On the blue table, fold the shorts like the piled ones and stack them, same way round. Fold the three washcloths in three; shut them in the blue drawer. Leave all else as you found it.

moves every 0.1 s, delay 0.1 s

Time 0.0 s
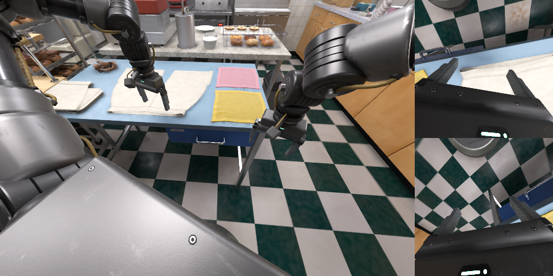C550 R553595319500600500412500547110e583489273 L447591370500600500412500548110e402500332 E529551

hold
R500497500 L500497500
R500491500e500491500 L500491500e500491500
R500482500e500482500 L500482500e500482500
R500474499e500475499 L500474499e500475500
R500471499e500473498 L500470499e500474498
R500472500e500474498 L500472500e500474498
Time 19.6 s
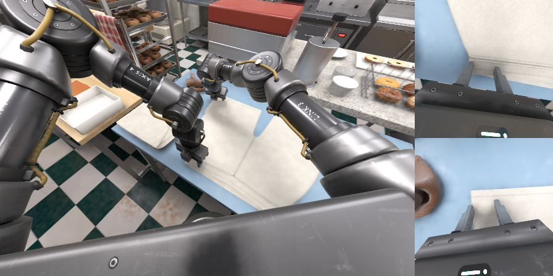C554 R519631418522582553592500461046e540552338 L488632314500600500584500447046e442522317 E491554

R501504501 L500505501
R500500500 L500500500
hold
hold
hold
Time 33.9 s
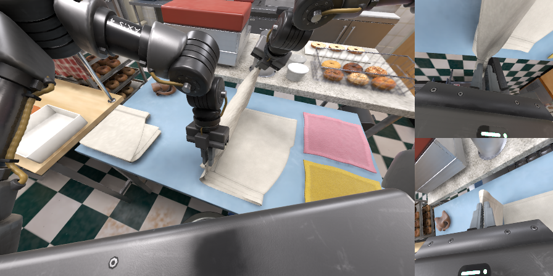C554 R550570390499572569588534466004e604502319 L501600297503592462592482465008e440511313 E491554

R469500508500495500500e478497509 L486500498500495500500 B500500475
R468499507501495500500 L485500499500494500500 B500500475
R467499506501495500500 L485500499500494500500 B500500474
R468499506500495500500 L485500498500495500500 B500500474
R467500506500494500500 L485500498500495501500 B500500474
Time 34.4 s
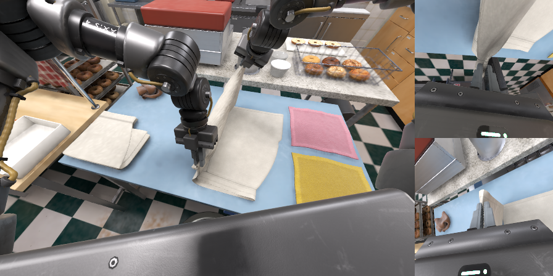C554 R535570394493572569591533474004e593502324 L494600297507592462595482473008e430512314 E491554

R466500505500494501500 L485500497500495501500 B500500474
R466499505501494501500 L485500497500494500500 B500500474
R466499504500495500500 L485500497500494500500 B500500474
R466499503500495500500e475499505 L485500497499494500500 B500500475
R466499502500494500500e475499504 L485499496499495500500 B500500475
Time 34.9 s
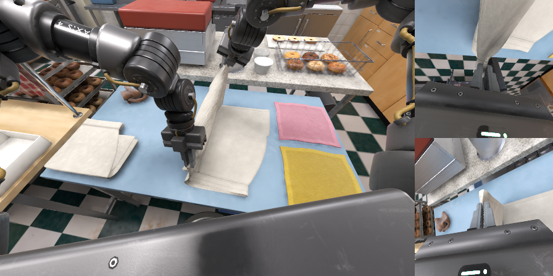C554 R518570396487573567593533482004e581503328 L487600296510592463597482482008e421513313 E491554

R466500502501494500500e477500504 L485500496500495500500 B500500475
R467500501501495500500e477502504 L486500496500495500500 B500500475
R468500501500495501500e478502504 L487500496500494500500 B500500475
R468500500500495501500 L487500495500495500500 B500500476
R467499500500495500500 L486499495500495500500 B500500476
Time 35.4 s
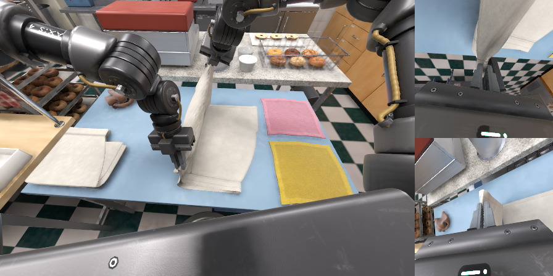C554 R502570396480573566594534491004e570503329 L480600294514592464598482491008e411513311 E491554

R468499499500495500500 L486500495500495500500 B500500478
R468499498500495500500 L487500495500495500500 B500500478
R470500498501495500500 L488500495500495500500 B500500479
R471500497501495500500 L488500495499495500500 B500500479
R473499498500495501500 L489500495499495500500e485498493 B500500480
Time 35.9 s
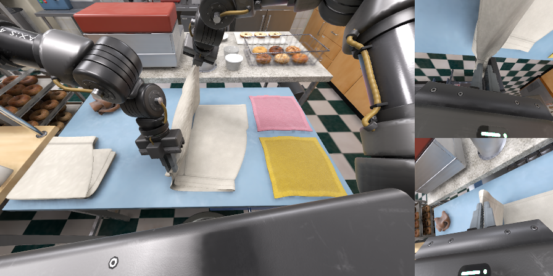C554 R487570396475572564594533499004e560505330 L474600291517592465598482499008e403514308 E491554

R472499497500495501500 L489500495500495500500e486499493 B500500481
R474499497500496500500 L489499495500496500500e487497492 B500500482
R474499496500496500500 L490500494500496500500e487501494 B500500483
R476500496500496500500 L490500494500496500500 B500500484
R478500496500496500500 L491500495500496500500 B500500485
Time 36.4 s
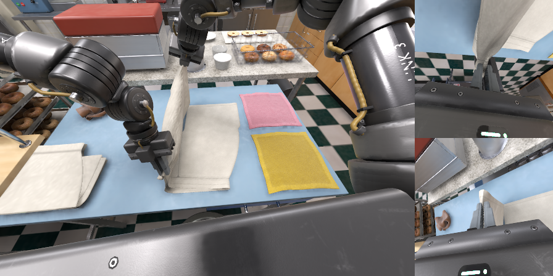C554 R474570394470573562594533506004e551506330 L469600289519592467598482506008e396514305 E491554

R479500496501497500500 L492500496500497500500 B500500486
R481499496501497501500 L493500496500497500500 B500500488
R481499496500497501500 L493500495500497500500 B500500489
R483499496500497500500 L493499496499497500500 B500500490
R485499496500498500500 L494499496499497500500 B500500491
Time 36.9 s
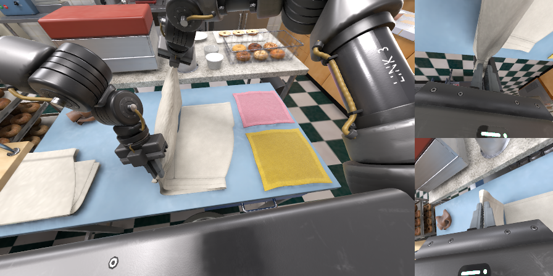C554 R464570392467573560594533512004e544507329 L465600287521592468598482512008e391515302 E491554

R487500497500498500500 L495500496 B500500492
R489500498500498500500 L496500497500498500500 B500500494
R490500498 L496500498 B500500495
R492499498500499501500 L496500498500498500500 B500500497
R493499498500499501500e495498497 L497500497 B500500498
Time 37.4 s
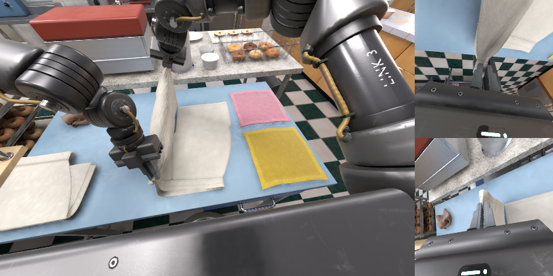C554 R459570391465573559593533514004e540508328 L463600286522592468597482515008e388515300 E491554

R494499498 L498500498
R495499498501499500500
L499499499500499500500
R499500500
L500500499
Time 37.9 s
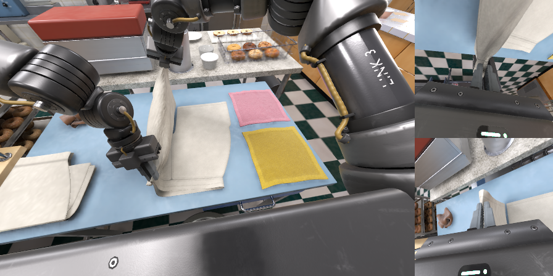C554 R457570390464572559593534515004e539507327 L462600285522592469597482516008e387515300 E491554

hold
hold
hold
hold
hold
hold
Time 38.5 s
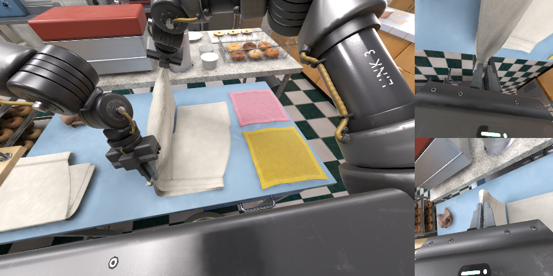C554 R457570390464572559593534515004e538507327 L462600285522592469597482516008e387515300 E491554

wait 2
R511502501499500501500 L508499501499500502500
R523504503499500502500 L516498501497500505500
R532506505498500503500 L523498502496501507500
R534506506498500503500 L525498503496501507500
R532506505498500503500 L523498502497501506500
R529506504499500503500 L520498501497500506500
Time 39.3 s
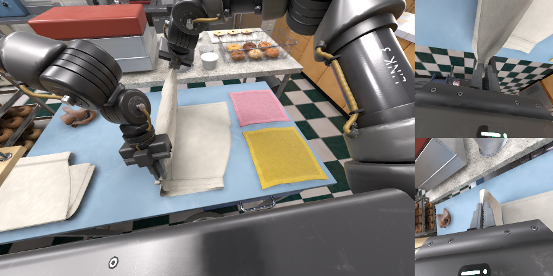C554 R468572392462572558592537514004e552508331 L470599286514592464598491516008e402512307 E491554

R527507503499500503500 L519499501497500506500
R528507504498499503500 L520499502496500506500
R528509504e528505503 L520501503497500506500
R527510505498499502500e528505502 L519502503498500505500
R524512503498500502500e526508502 L517505502498500505500
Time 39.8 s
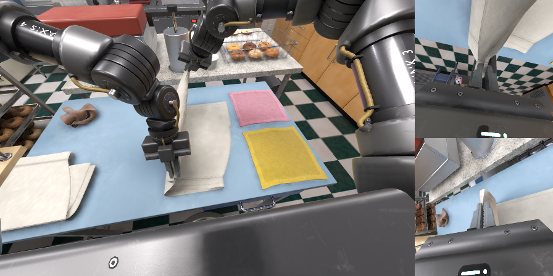C554 R482576394458572555590541514004e568511333 L480599287505591459599502515008e418512312 E491554

R524514503498500503500e528512503 L517506502498500505500
R523516503498500503500e527513502 L517509502498500505500
R524517504499499503500e526513502 L517510503498500505500
R523518504498499502500 L516511503498500505500
R521519504498499502500 L515511502499500504500
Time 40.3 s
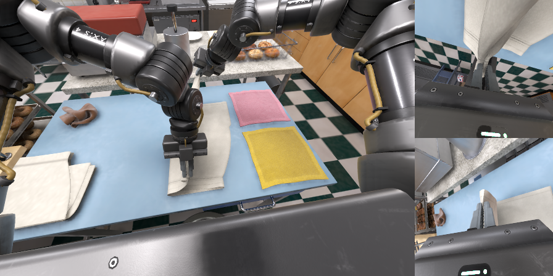C554 R494583396455572553588545514004e581517334 L488603289497590456598511515008e433514315 E491554

R519520503498499503500 L514512502499500504500
R519521503 L513512502499500505500
R519522503499499503500 L513513502498499505500
R519523503498499503500 L512514501499499505500
R518525503 L511516501499500504500
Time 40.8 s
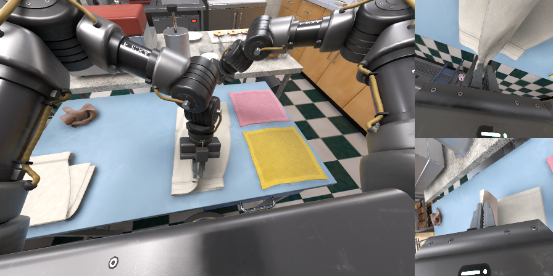C554 R503594397451571550586549514004e591526335 L495609290490588454597519515008e445519316 E491554

R516527503498499502500 L509517501500500504500
R515528502498499502500 L509518501500500504500e523509499
R515529503498499503500e512520500 L508518501500500504500
R513528502498499503500e509518500 L509517501499500504500
R512526502498499503500 L508516501499500504500
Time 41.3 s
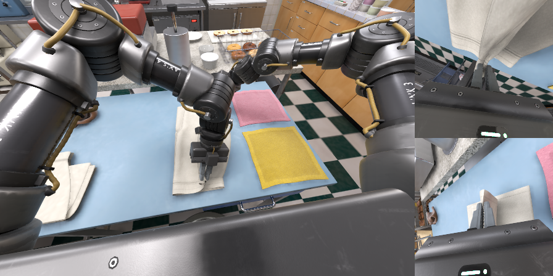C554 R511607399448571547584553513004e597535335 L500617291483587453595526515008e457524316 E491554

R509526501498499502500 L507515500500500504500
R508524502498499502500 L506513501501500503500
R507524502 L506512501501500503500
R507524502499500502500 L506512501
R506524501499500502500 L505512501500500503500e513514499
